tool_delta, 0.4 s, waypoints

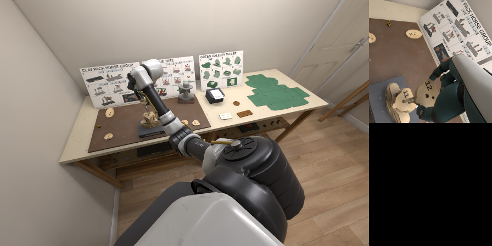R -223 440 527, 0 100 -1, -81 1 58, 34, tips 15 13 124, 15 81 125, 6 45 63, -10 42 56, -22 42 51. Base. Head -45 50. Camera 694, 0 77 64, 100 0 0

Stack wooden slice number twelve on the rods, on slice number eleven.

R506499510500499499484t501511499i501487499m500500500r500500500l501499501 B500500500 E500500
